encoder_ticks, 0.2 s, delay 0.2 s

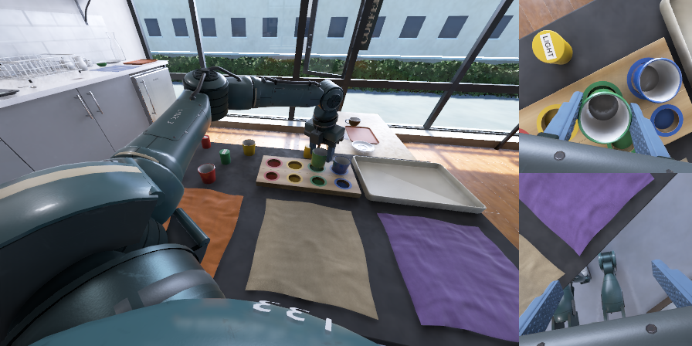R joints 113 49 -85 117 114 -102 72, 358 -178 979, 0 0 -100, 0 -100 0, 110. L joints 104 38 -108 73 96 -72 28, 612 253 855, 24 -2 -97, -11 -99 -1, 55. Torso joints 252. Base. Head 43 39. Camera 92 59 1191, 57 53 -63, 68 -73 0
3334,2604,1083,3384,3349,882,2867,110,3226,2477,823,2880,3141,1226,2367,55,252,0,0,2048,2537,2495

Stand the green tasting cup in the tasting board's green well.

3334,2604,1083,3384,3349,882,2867,110,3218,2479,823,2883,3134,1236,2370,52,252,0,0,2048,2537,2495
